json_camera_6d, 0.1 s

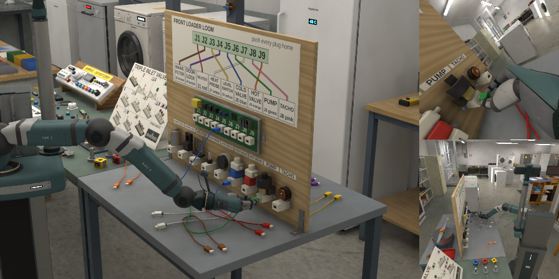R 147 208 2185, 81 -4 59, 57 33 -75, 4, tips 13 33 124, 16 60 126, 6 45 62. Base. Camera 995, -1 -94 -33
{"arm": {"position": [0.147, 0.208, 2.185], "rotation": [0.159, -0.943, -0.291, 0.568, 0.328, -0.755], "gripper": 0.004, "thumb": [0.013, 0.033, 0.124], "index": [0.016, 0.060, 0.126], "middle": [0.006, 0.045, 0.062]}, "base": [0.000, 0.000, 0.000]}

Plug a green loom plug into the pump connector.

{"arm": {"position": [0.148, 0.205, 2.187], "rotation": [0.155, -0.944, -0.292, 0.572, 0.327, -0.752], "gripper": 0.000, "thumb": [0.017, 0.052, 0.117], "index": [0.019, 0.040, 0.118], "middle": [0.006, 0.045, 0.062]}, "base": [0.000, 0.000, 0.000]}
